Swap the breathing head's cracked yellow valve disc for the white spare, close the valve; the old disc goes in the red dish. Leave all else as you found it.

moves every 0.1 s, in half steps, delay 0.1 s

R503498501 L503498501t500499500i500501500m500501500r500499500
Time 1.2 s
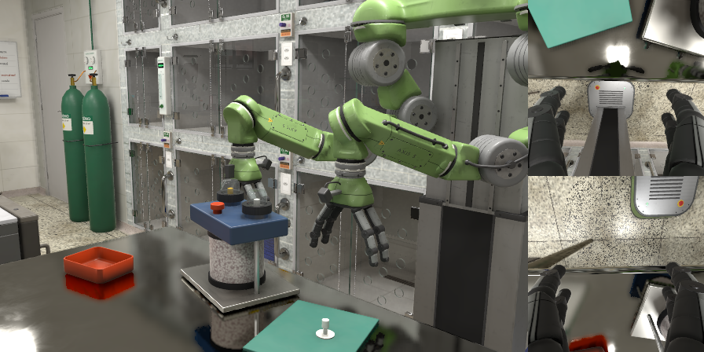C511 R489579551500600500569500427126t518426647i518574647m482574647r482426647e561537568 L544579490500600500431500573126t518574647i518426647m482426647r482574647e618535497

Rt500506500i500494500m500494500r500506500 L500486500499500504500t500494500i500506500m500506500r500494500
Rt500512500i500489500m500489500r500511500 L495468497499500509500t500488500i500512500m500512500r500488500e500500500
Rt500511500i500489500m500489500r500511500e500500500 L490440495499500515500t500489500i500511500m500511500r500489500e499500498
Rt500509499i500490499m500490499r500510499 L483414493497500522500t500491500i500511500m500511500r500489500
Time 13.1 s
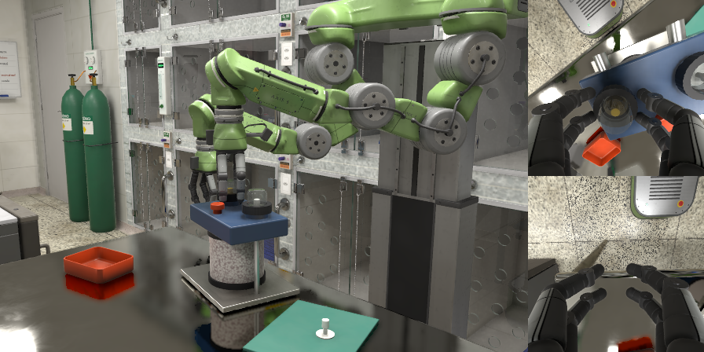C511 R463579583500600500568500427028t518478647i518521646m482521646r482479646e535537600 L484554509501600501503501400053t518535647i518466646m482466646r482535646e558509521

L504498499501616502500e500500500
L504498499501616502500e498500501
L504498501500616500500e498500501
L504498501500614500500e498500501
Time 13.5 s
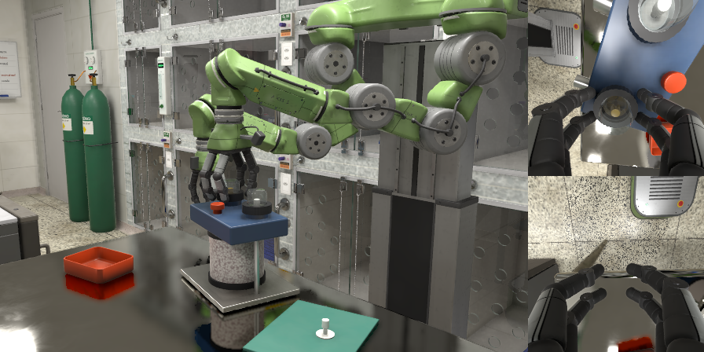C511 R463579583500600500568500427028t518478647i518521646m482521646r482479646e535537600 L484554509500600500427501431053t518535647i518466646m482466646r482535646e558509521

L503498501501616502500e500500500
L502500499501616502500e500502500
L504500499501616502500e500502500
L504498499501612502500e500502500
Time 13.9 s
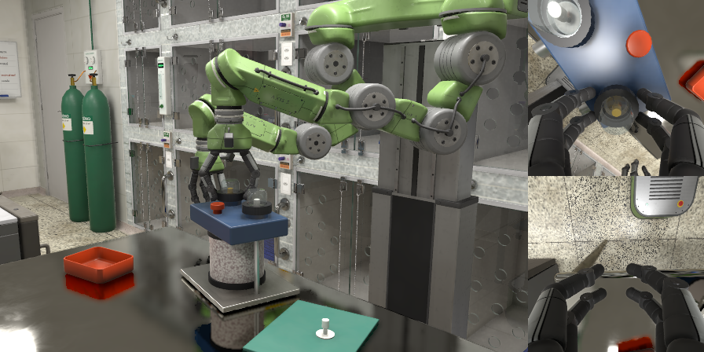C511 R463579583500600500568500427028t518478647i518521646m482521646r482479646e535537600 L484554509500600500400500508053t518535647i518466646m482466646r482535646e558509521

L504498501501602502500e500502500
L504498501498586501500t500497500i500502500m500502500r500497500
L503498501498554501500t500495500i500505500m500505500r500495500
L502496499500522500500t500495500
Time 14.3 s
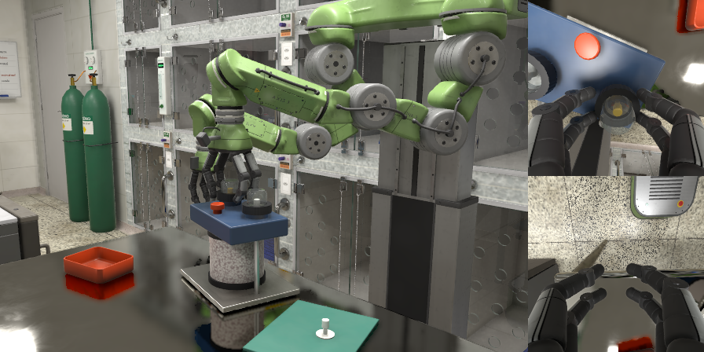C511 R463579583500600500568500427028t518478647i518521646m482521646r482479646e535537600 L484554509500600500427500569051t518533647i518466646m482467646r482534646e559509521

Lt500500499i500505500m500504500r500495500
Lt500501500i500505500m500504500r500501500
Lt500499500i500500501m500500501r500499500
Lt500494499i500505499m500505499r500493499
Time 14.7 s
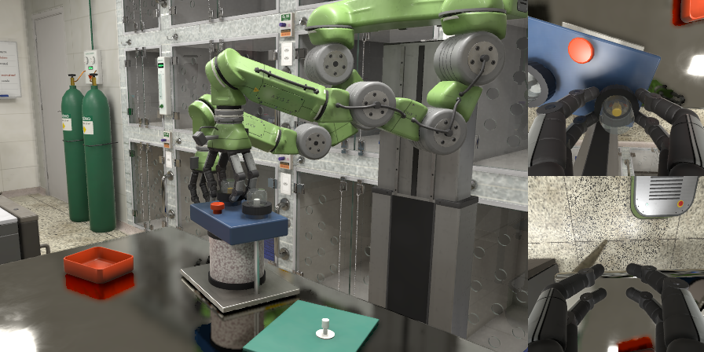C511 R463579583500600500568500427028t518478647i518521646m482521646r482479646e535537600 L484554509500600500430500572045t518532647i518471647m482470646r482533647e558508521

L504500501501494502500t500490498i500511497m500511497r500486497
L504500501500466500500t500488497i500516496m500515496r500483496
L504498501500434500500i500515496
L504498499500408500500
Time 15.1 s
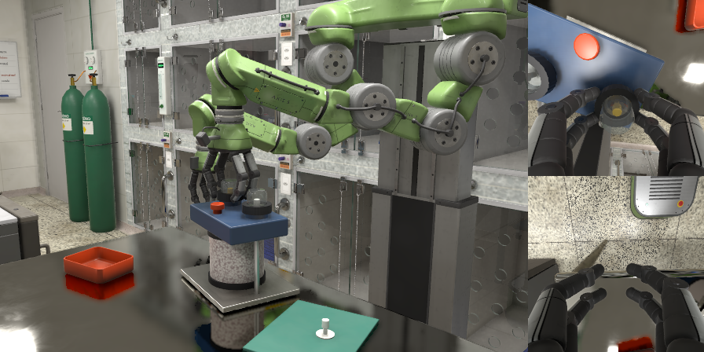C511 R463579583500600500568500427028t518478647i518521646m482521646r482479646e535537600 L484554509500600500420500560042t519530646i518472646m482472646r482531646e559509521

L504498499500392500500
L504498499500386500500i500514496
L502498499498384501500e494508500
L502498499499384498500
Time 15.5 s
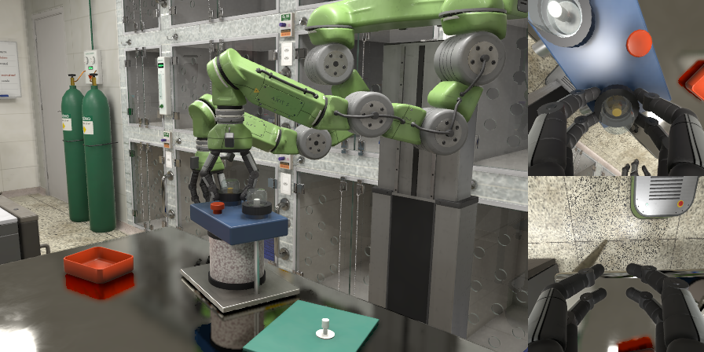C511 R463579583500600500568500427028t518478647i518521646m482521646r482479646e535537600 L484554509500600500401500487041t519530646i518472646m482472646r482530646e557513521

L504498499499384498500e494498500
L504498499500384500500e496496499
Re498502501 L504498499500384500500e500492500
L503498497500384500500e496496499
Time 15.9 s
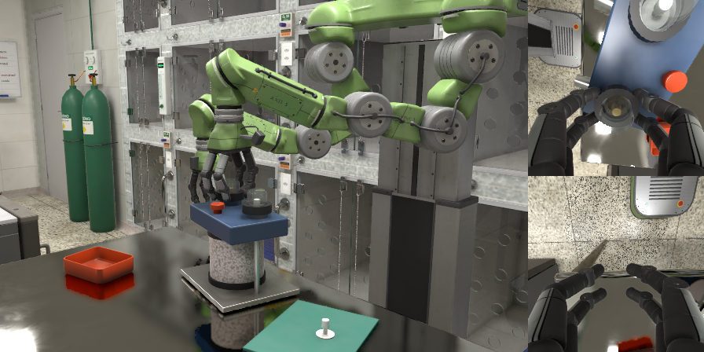C511 R463579583500600500568500427028t518478647i518521646m482521646r482479646e535537600 L484554509500600500443500418041t519529646i518472646m482472646r482530646e557513521

L503498497500384500500e496500499
L503498497499384498500e496498499
L503498497499384498500e496496499
L503498497500384500500e498498501
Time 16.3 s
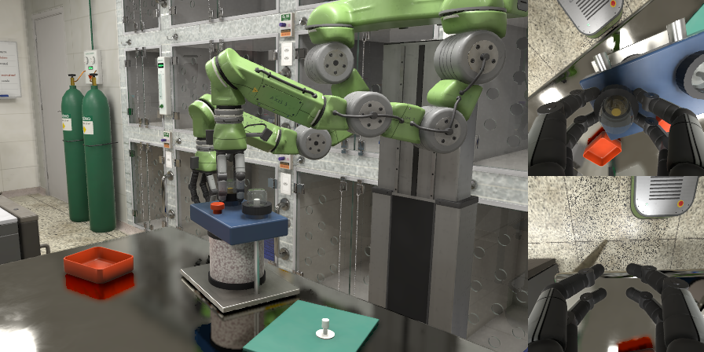C511 R463579583500600500568500427028t518478647i518521646m482521646r482479646e535537600 L484554509501600501523500403041t519529646i518472646m482471646r482530646e557513521

L506498498498386501500e498500501
L505498496499384498500e498498501
L505498496500384500500e497498499
L506498498500384500500e497500499
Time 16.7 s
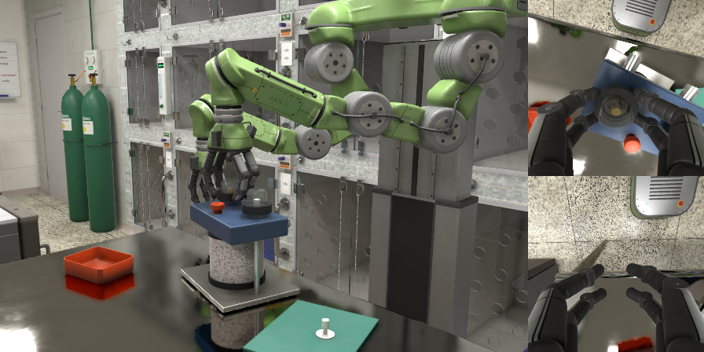C511 R463579583500600500568500427028t518478647i518521646m482521646r482479646e535537600 L484554509501600501587500451041t519529646i518471646m482471646r482529646e557513521

L506498498500384500500e497500499
L506498498500384500500e496500499
L506498498500386500500e497502499
L506498498500396500500
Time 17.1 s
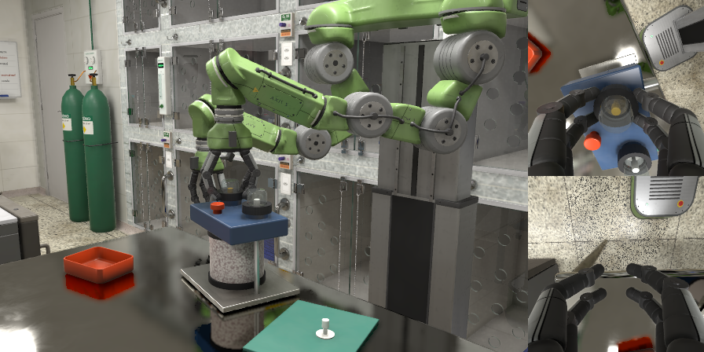C511 R463579583500600500568500427028t518478647i518521646m482521646r482479646e535537600 L484554509500600501595500532042t519529646i518471646m482471646r482529646e557514521

L506498498500414500500t500493498i500511497m500512497r500489497
L506498498500448500500t500498499i500504499m500504499r500496499
L506498498500480500500t500501500i500499500m500499500r500501500
Lt500501500i500499500r500501500
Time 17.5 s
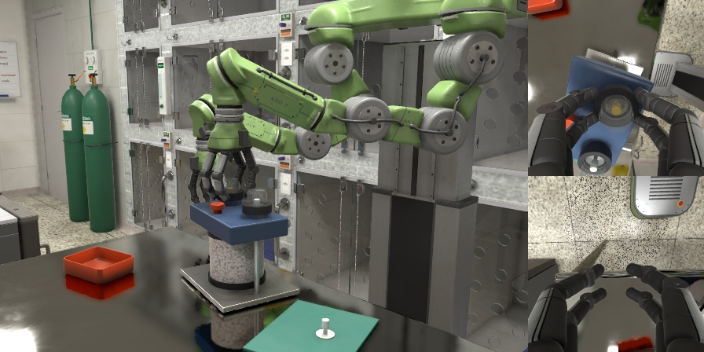C511 R463579583500600500568500427028t518478647i518521646m482521646r482479646e535538600 L484554509499600501567500574043t519530646i518471646m482471646r482530646e557516521

L506498498500500500500t500501500i500498500m500498500r500502500
Lt500502500i500498500m500498500r500502500
Lt500503500i500497500m500497500r500503500
L504498499500504500500t500503500i500497500m500497500
L503498501500530500500
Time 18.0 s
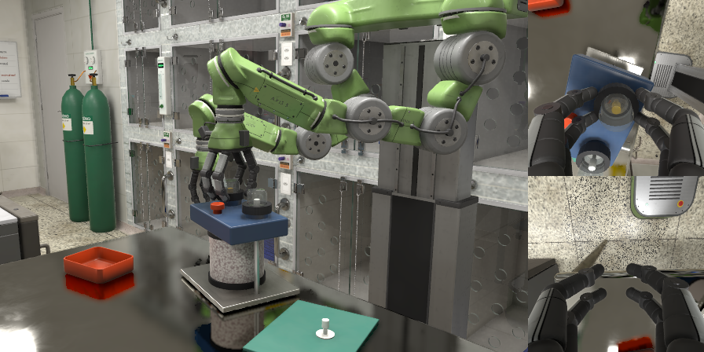C511 R463579583500600500568500427028t518478647i518521646m482521646r482479646e535538600 L484554509500600500566500575049t519533646i518468646m482468646r482533646e557516520

L503498501500564500500
L503500501500592500500m500499500
L503500501500608500500
L504498501500614500500r500501500
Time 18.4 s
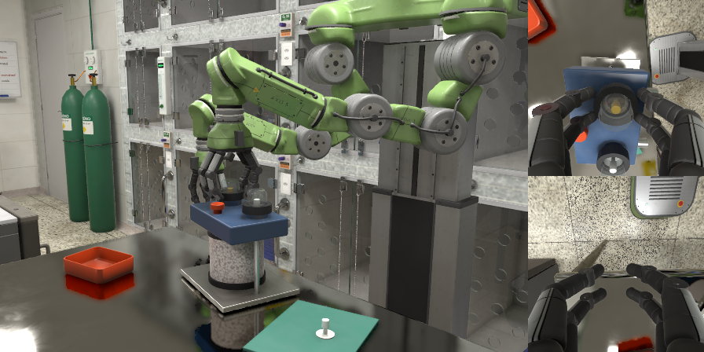C511 R463579583500600500568500427028t518478647i518521646m482521646r482479646e535538600 L484554509500600500590500543053t519534646i518466646m482466646r482534646e557514521

L504496501500614500500
L504498499500616500500
L502498499501616502500
L503500501501616502500e499494498
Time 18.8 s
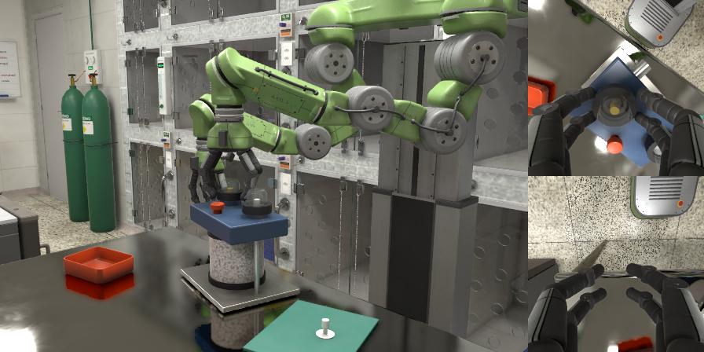C511 R463579583500600500568500427028t518478647i518521646m482521646r482479646e535538600 L484554509500600500593500463053t519534646i518466646m482466646r482535646e558510521

L504500501500616500500e497500499
L504498501500616500500e496500499
L502498499500616500500e497500499
L504500499500614500500e497502499
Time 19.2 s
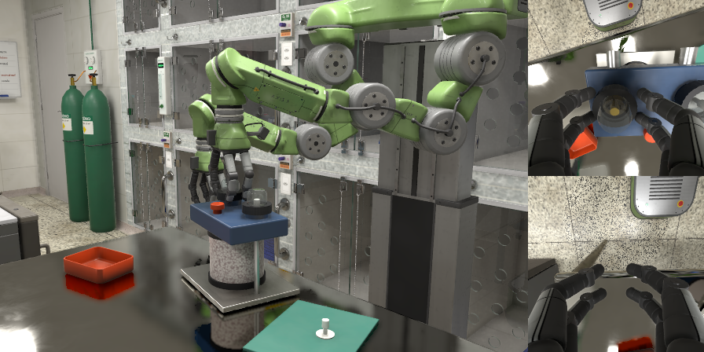C511 R463579583500600500568500427028t518478647i518521646m482521646r482479646e535538600 L484554509500600500535500406053t519534646i518466646m482466646r482535646e558509521

L504498501500616500500e500500500
L504498501501616502500e500500500
L504498501501616502500e500502500
L504498499500616500500e498502501
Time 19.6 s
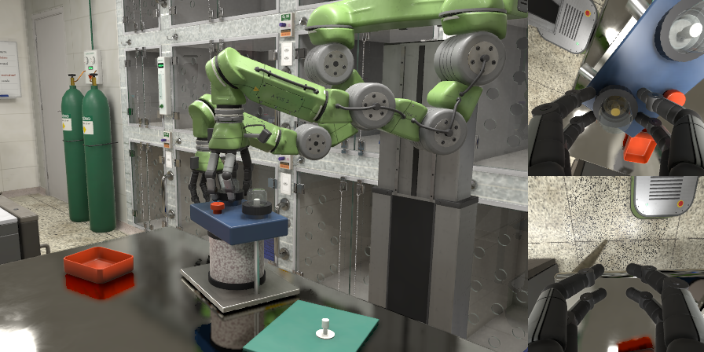C511 R463579583500600500568500427028t518478647i518521646m482521646r482479646e535538600 L484554509500600500454500411053t519534646i518466646m482466646r482535646e558509521

L502498499500616500500e498500501
L503498501501616502500e500500500
L504500501501616502500e500502500
L504498499501614502500e500502500
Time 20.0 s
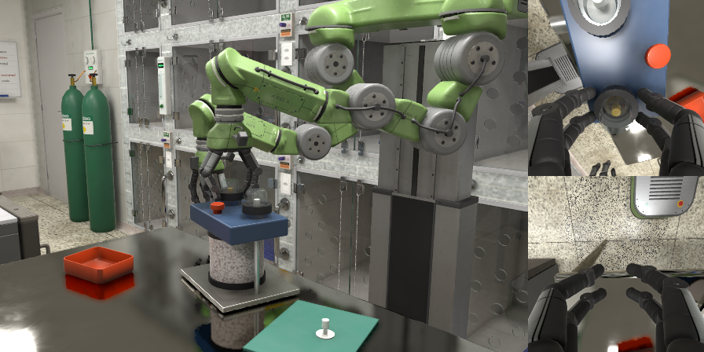C511 R463579583500600500568500427028t518478647i518521646m482521646r482479646e535538600 L484554509500600500403500475053t519534646i518466646m482466646r482535646e558509521

L504498499501614502500e497500499
L503498501501604502500e498502501
L503498501498588501500t499498500i500502500m500502500r500498500
L502498499498556501500t499496500i500505500m500505500r500495500
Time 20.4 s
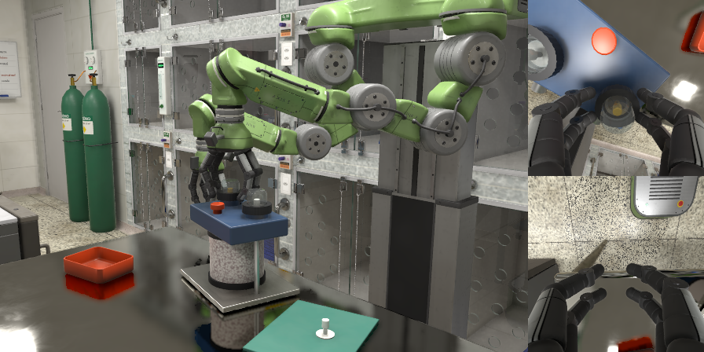C511 R463579583500600500568500427028t518478647i518521646m482521646r482479646e535538600 L484554509500600501414499552053t519534646i518466646m482466646r482535646e558509521

L504498499500524500500t500496500
Lt500496500i500505500m500504500r500495500
Lt500501500i500504500m500504500r500501500
Lt500501500i500501500m500504500r500501500
